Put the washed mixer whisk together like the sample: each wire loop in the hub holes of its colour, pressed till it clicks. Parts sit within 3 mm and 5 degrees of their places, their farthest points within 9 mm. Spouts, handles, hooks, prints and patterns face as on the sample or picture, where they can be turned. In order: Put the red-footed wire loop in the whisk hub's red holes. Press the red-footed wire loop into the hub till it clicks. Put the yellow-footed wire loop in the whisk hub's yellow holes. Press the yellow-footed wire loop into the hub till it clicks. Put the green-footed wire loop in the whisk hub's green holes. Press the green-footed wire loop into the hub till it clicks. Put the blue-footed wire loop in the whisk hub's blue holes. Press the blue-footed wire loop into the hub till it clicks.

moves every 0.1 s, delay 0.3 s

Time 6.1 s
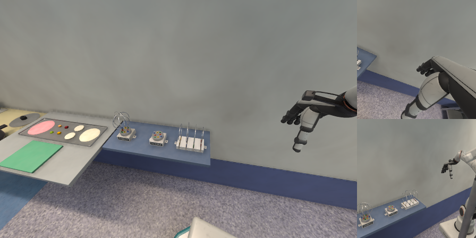C539 R615586336500600501540499592136t521485675i530648677m506649678r482650673l460647646e538536228

hold
B504503500
B513511500
B525521500
R499501503 B534529500
B540534500
B539534500
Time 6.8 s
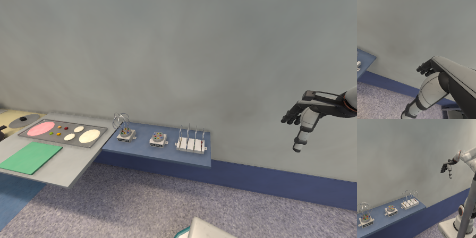C539 R610587340500600502540499592136t521484675i530648677m506649678r482650673l460647646e533536233

B534529500
B525521500
B513510500
hold
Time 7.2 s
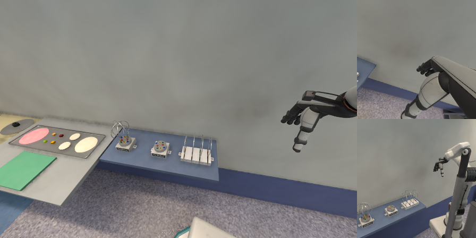C539 R612585342500600501540499592136t521484675i530648677m506649678r482650673l460647646e535534233

hold
hold
hold
hold
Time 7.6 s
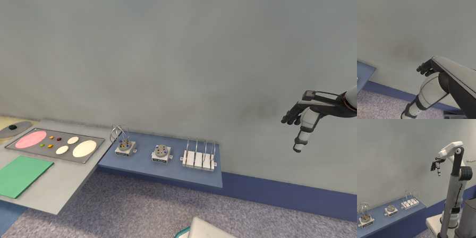C539 R618585340500600501539499592136t521484675i530648677m506649678r482650673l460647646e541535231

hold
hold
hold
Ri498500500m500488500r500497501
Ri496500500m500457491r500465500l501486506
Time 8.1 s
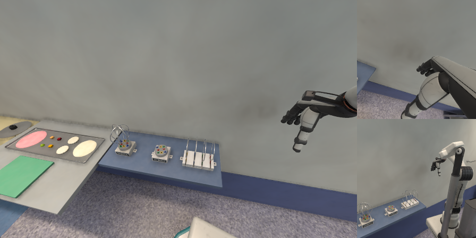C539 R617585341500600501539499592136t521484675i530648677m506649678r482650673l460647646e541535232

Ri493500499m501426462r501423476l505444506
Ri494500499m503432441r503419439l510414476
Rm505462442r503450431l508431440
Rm502490468r502485454l504468439
Rm500498488r501498483l501496468
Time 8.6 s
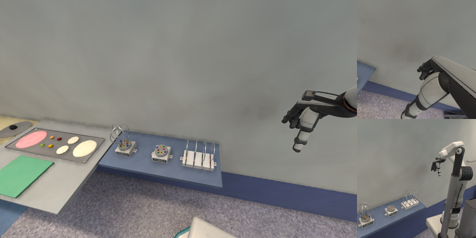C539 R617585341500600501539499592110t521485675i524648676m504584653r482586660l463606655e541535232

Rm500499496
Rr500500497l501500497
Rr500500497l501500497
Rr500500497
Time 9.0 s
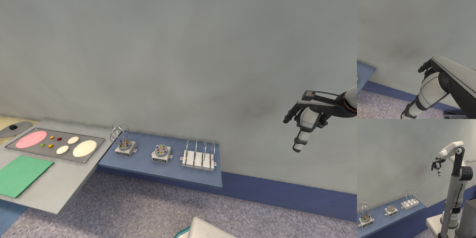C539 R617585341500600501539499592100t521484675i522648676m509562608r486556599l470554590e541535232

Rr500500498l500501498
Rr500501498
R499500500500499500500t500504501i499488502r500501498l500501498
R496502501500497500500t500510501i499483502
